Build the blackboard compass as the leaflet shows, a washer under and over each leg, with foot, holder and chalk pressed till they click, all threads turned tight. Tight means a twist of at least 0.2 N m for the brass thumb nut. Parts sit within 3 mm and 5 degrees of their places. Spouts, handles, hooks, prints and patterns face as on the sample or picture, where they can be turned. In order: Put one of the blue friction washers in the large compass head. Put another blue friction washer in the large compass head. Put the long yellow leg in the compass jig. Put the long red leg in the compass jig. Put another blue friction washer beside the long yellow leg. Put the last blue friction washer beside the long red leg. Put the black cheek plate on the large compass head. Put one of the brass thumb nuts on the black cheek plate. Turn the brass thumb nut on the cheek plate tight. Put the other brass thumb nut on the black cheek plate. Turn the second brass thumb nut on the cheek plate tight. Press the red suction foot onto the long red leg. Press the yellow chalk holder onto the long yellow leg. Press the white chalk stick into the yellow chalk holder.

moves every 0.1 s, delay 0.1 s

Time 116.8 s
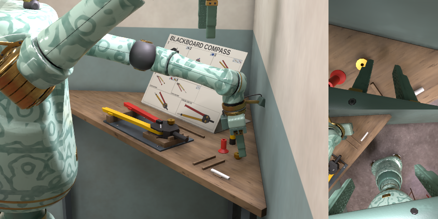C519 R525552544500600501507501400110e491514482 L559652587521598497489499401036e485586624

L498506504
L497512507501500500500
L497515506
L498514503
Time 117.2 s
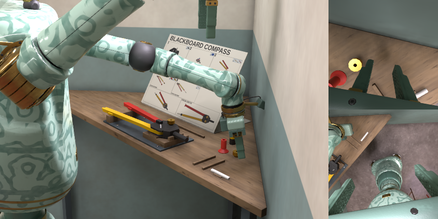C519 R525552544500600501507501400110e491514482 L558655589520598497489500401036e484587625

L499508500e500501498
hold
L500499500
hold
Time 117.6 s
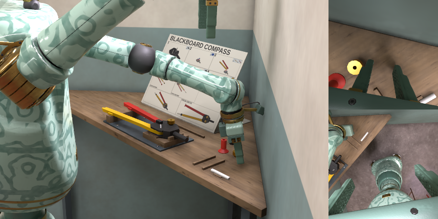C519 R525552544500600501507501400110e491514482 L558659589520598498489500401036e484588624

L500498500
L500492500
L499484500
L499474504
L498470509
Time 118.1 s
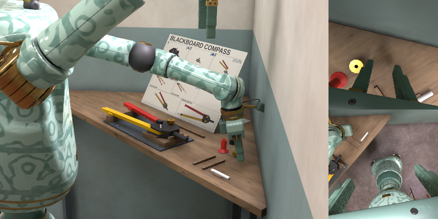C519 R525552544500600501507501400110e491514482 L558655589521598498489500401036e484587625

L496482523
L495499534
L496510526
L498513510
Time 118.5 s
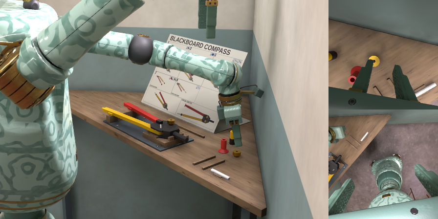C519 R525552544500600501507501400110e491514482 L557648599521598498489500401036e482584635

L499509501
L500503499500500500500
hold
hold
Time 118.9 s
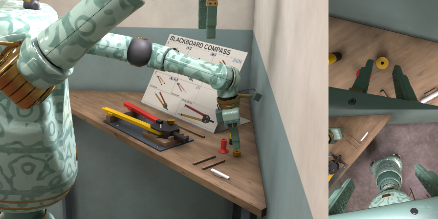C519 R525552544500600501507501400110e491514482 L557652601521598498489500401036e481586635

L500506500
L501512500
L500514500
L500513500
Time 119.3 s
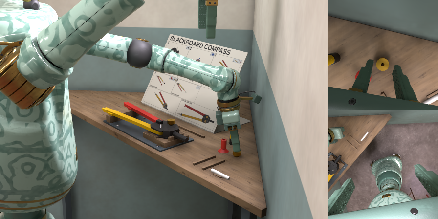C519 R525552544500600501507501400110e491514482 L557655601520598498489500401036e481587634

L500508501
hold
hold
hold
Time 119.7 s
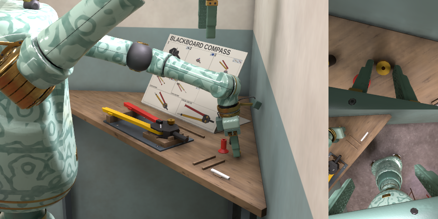C519 R525552544500600501507501400110e491514482 L557659601521598498489500401036e481589633

L499499500500500500480
hold
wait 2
L500500500
hold
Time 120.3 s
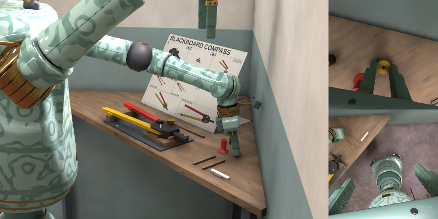C519 R525552544500600501507501400110e491514482 L557659601520598498489500401023e481589633

hold
hold
L499492500500500500504
L499482499
L500469500e502482510
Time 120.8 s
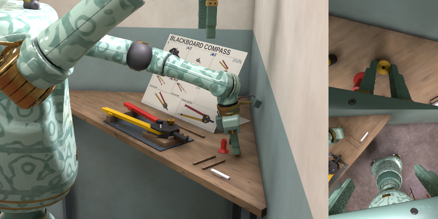C519 R525552544500600501507501400110e491514482 L557657601521598498489500401023e481589633

L499460501e502477512
L491459504500497500500
L481464509500492500500
L464477519500481500500
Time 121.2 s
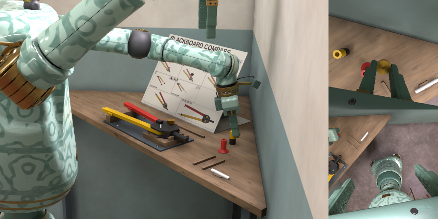C519 R525552544500600501507501400110e491514482 L555641602521598499492500400023e481581639

L449490527499471501500
L441498531499467501500
L438500531500466501500
L438500531500466501500
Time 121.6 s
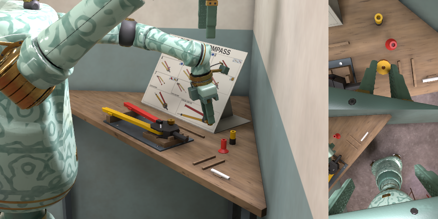C519 R525552544500600501507501400110e491514482 L530636616520598508539500408023e467574662

L438500531500466501500
L441501530500467501500
L447503526500471501500
L463506518500482501500
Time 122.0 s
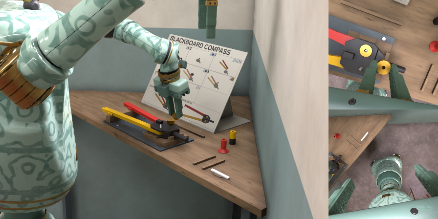C519 R525552544500600501507501400110e491514482 L508636628515598515573499432023e455571673

L479510510
L491508504
hold
hold
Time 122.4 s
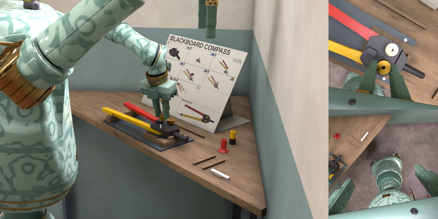C519 R525552544500600501507501400110e491514482 L500640631513598517580500440023e447571677

L500499500
hold
L499501499
L497502497
L496503496
L497503496
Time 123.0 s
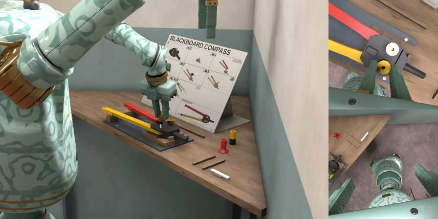C519 R525552544500600501507501400110e491514482 L500640631513598517580500440023e448572677

L497504497
L497504498
L498505498
L499505499
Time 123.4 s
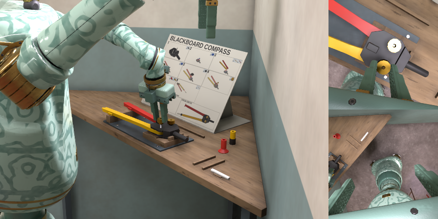C519 R525552544500600501507501400110e491514482 L499642630512598517580500440023e448572677

L500505500
L500505500
L499504500
L499502500
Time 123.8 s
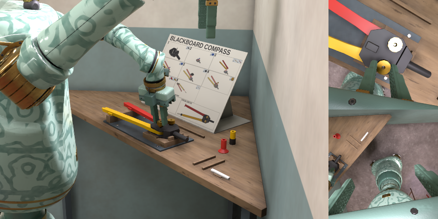C519 R525552544500600501507501400110e491514482 L499644629513598517580500440023e448574676

hold
hold
L500500500
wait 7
L500500500500500500510
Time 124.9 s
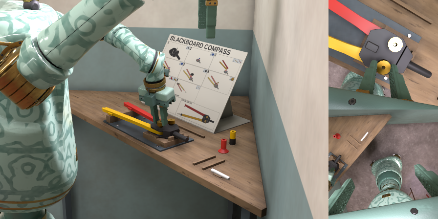C519 R525552544500600501507501400110e491514482 L499644629513598517580500440023e448574676

L500500500500500500509
L499500500499498500500
L499500500495484502500
L499500500490468504500
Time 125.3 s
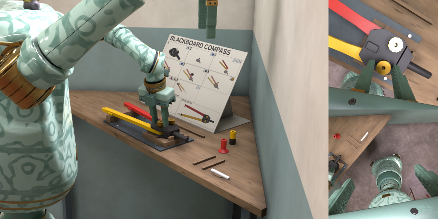C519 R525552544500600501507501400110e491514482 L498645630511598516583500444032e448574676

L500499500487460504500
L500499500487460503500
L500499500492474502500
hold
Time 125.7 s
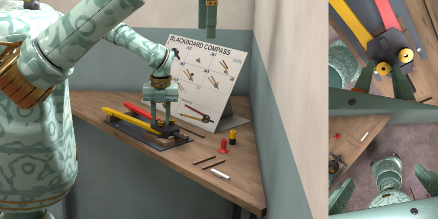C519 R525552544500600501507501400110e491514482 L499645630500600501600500496032e447573677

hold
hold
L499500500500525500486
L499500500499550500500
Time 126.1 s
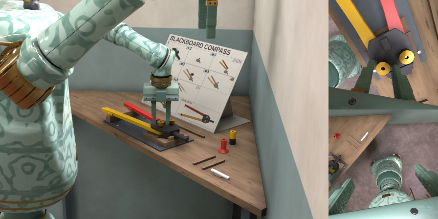C519 R525552544500600501507501400110e491514482 L499645630500600500600500495031e446573677

L499500500499559500500
L500500500500560500500
L500500500500560500500
L500501500500560500500
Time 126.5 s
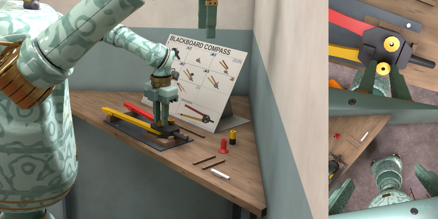C519 R525552544500600501507501400110e491514482 L499645630500600500559500420024e445575678

L499501500500560500500
L499501500500560500500
L499501500500560501500
L499501500500560501500
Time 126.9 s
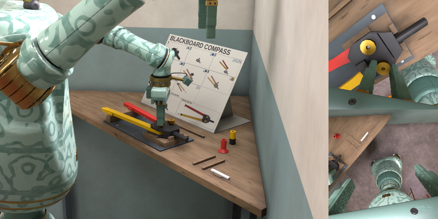C519 R525552544500600501507501400110e491514482 L499645630500600500474500403024e445577678

L499501500500560500500
L499501500500560500500
L499501500500560501500
L499501500500560501500
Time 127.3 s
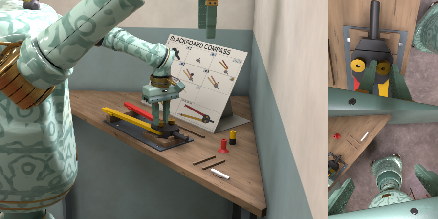C519 R525552544500600501507501400110e491514482 L499645630500600500408500460024e444579678

L499501500500560500500e500502499
L499501500500560500500
L499501500500560501500
L499501500500560501500
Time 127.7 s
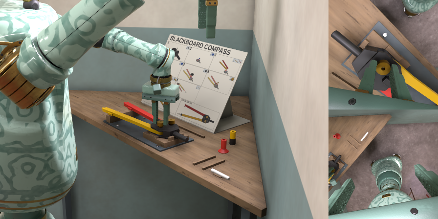C519 R525552544500600501507501400110e491514482 L499645630500600500417500556024e444581677

L499501500500560500500
L499501500500560500500
L499501500500560500500
L499501499500560501500
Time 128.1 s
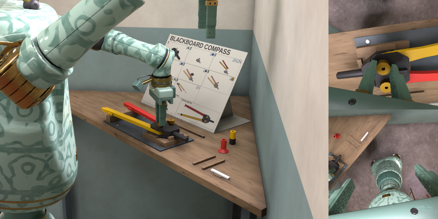C519 R525552544500600501507501400110e491514482 L499645630500600500493500600024e443583677

L499501499500560501500
L500501500500560500500
L500501500500560500500
L500501500500556501500
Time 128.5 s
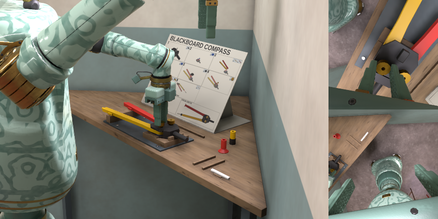C519 R525552544500600501507501400110e491514482 L499645630500600500565500576024e443585677

L500501499500535501500
L500501499500513500500
hold
hold
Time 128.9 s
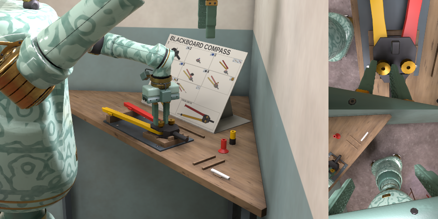C519 R525552544500600501507501400110e491514482 L499645630500600501591500541024e443586676

L499500500499474500510
L499500500499449500508
L500499499500440500500
L500499499501440499500
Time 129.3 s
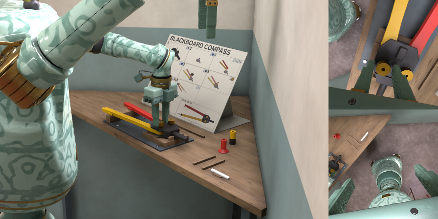C519 R525552544500600501507501400110e491514482 L499645630500600499561501579032e443586676

L500499500501441499500
L500499500500441499500
L500500500500440500500
L499500500500440500500
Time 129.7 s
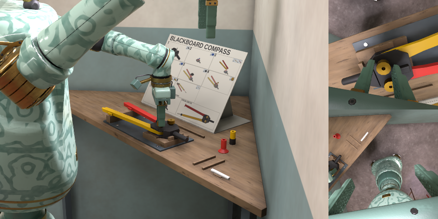C519 R525552544500600501507501400110e491514482 L499645630500600500477500597032e443584677

L500499500500440499500
L499499500500440500500e502492501
L499499500500440500500
L500500500500440500500
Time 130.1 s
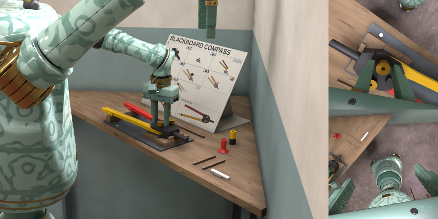C519 R525552544500600501507501400110e491514482 L499645630500600500409500542032e444581677

L500500500500440500500
L500499499500440500500
L499499499501441500500
L499500500501441500500
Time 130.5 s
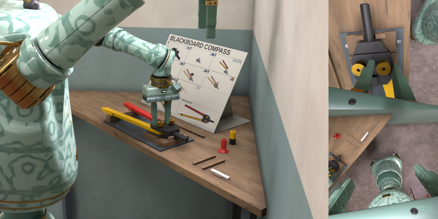C519 R525552544500600501507501400110e491514482 L499645630500600500410500456032e444579677

L500500500500440499500
L500499500500440499500
L499499500500440500500
L499499500500440500500
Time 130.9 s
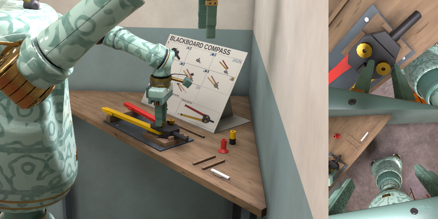C519 R525552544500600501507501400110e491514482 L499645630500600500479500402032e445577677

L500500500500440500500
L500499500500440499500
L499500499500440499500
L499499499500441500500e503492500
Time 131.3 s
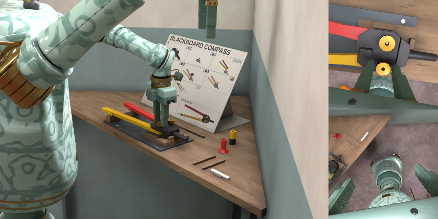C519 R525552544500600501507501400110e491514482 L499645630500600500564500423032e445575678

L500499500500441500500
L500499500500444499500
L500500500500464499500
hold
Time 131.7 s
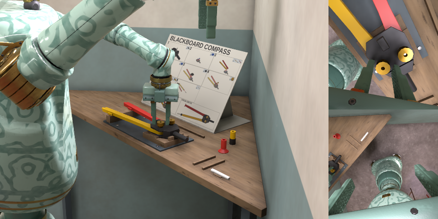C519 R525552544500600501507501400110e491514482 L499645629500600500600500495032e446573678

hold
hold
L499499500500525501486
L499499500500550501500
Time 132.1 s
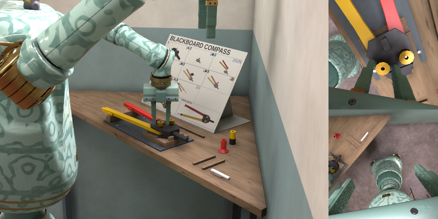C519 R525552544500600501507501400110e491514482 L499645630500600500600500494031e446573678

L500500500500559500500
L500500500500560500500
L500500500500560500500
L499500500500559500500
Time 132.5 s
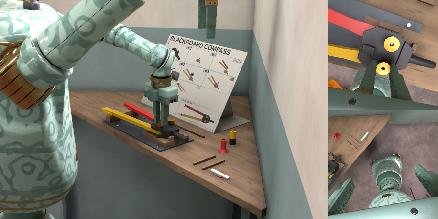C519 R525552544500600501507501400110e491514482 L499645630500600500559500419023e446575678

L499500500500560501500
L499500500500560501500
L500500499500560501500
L500500499500560500500
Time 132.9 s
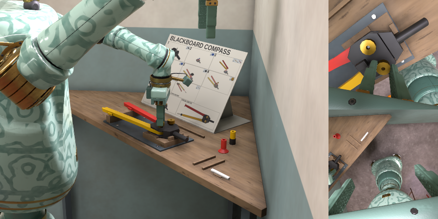C519 R525552544500600501507501400110e491514482 L499645630500600500474500403023e445577678

L500500500500560500500
L499500500500560501500
L499500500500560501500
L499500500500560501500
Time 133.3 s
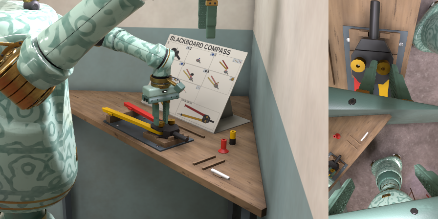C519 R525552544500600501507501400110e491514482 L499645630500600500404500471023e444580677

L499500500500560501500
L499500500500560501500
L499500500500560501500
L499500500500560501500e500501500
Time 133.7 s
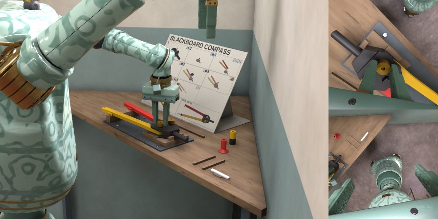C519 R525552544500600501507501400110e491514482 L499645630500600500412500547023e444581677

L500500500500560501500
L499500500500560501500
L499500500500560500500
L500500500500560500500
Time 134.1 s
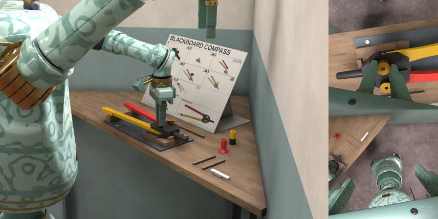C519 R525552544500600501507501400110e491514482 L499645630500600500482500598023e444582677

L500500500500559500500
L500500500499559501500
L500500500499560501500
L500500500500556500500
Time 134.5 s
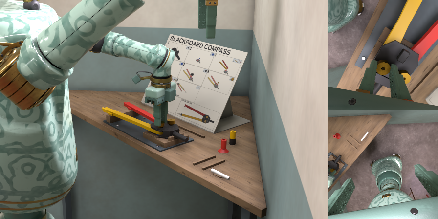C519 R525552544500600501507501400110e491514482 L499645630500600500565500576023e443585677

L499500500500535500500
L499500499500513500500
hold
hold
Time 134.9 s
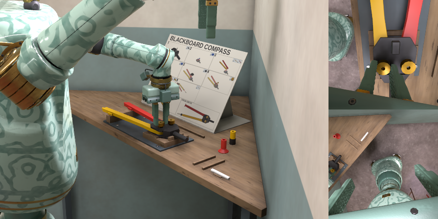C519 R525552544500600501507501400110e491514482 L499645630500600500591500542023e443586676

L500500500500475500510
L500500500500450500509
L500500500500440500500
L499499500500440499500
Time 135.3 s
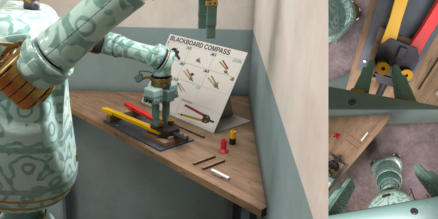C519 R525552544500600501507501400110e491514482 L499645630500600500562500579032e443586676

L500499500501440499500
L500500500500440500500
L500500500500440500500
L499499500500440500500
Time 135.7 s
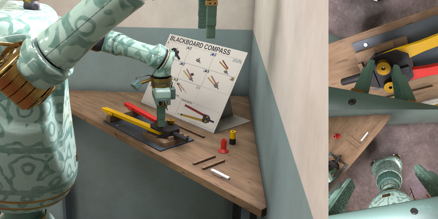C519 R525552544500600501507501400110e491514482 L499645630500600500477500597032e443584677

L499499500501440499500
L499499500501441499500
L500499500500441500500
L500500500500440500500
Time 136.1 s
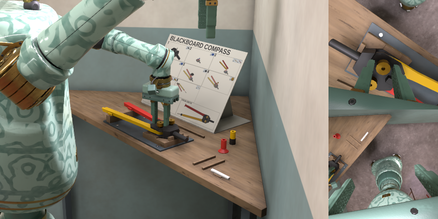C519 R525552544500600501507501400110e491514482 L499645630500600500405500532032e444581677

L500500499500440500500e503492500
L499500499500440500500
L500499500500440499500
L500499500500440499500
